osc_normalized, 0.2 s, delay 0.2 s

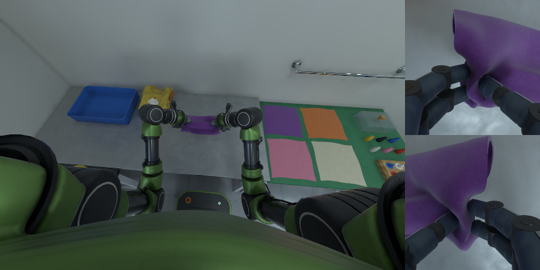R 488 -58 155, 34 5 -94, -5 -100 -7, 8, tips 0 -21 145, 12 3 147, -12 4 146. L 483 148 156, 34 -3 -94, 20 -97 11, 5, tips 0 14 145, 12 -10 146, -12 -7 146. Base. Head 5 62. Camera 96 6 784, 47 4 -88, 9 -100 0

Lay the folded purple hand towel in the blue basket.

[0.046, 0.085, 0.090, -0.002, -0.044, -0.032, 0.99, 0.000, 0.000, 0.000, 0.000, 0.000, 0.000, 0.000, 0.000, 0.000, 0.070, 0.085, 0.089, -0.002, -0.036, 0.005, 1.00, 0.000, 0.000, 0.000, 0.000, 0.000, 0.000, 0.000, 0.000, 0.000, 0.000, 0.000, 0.000, 0.000, 0.000]
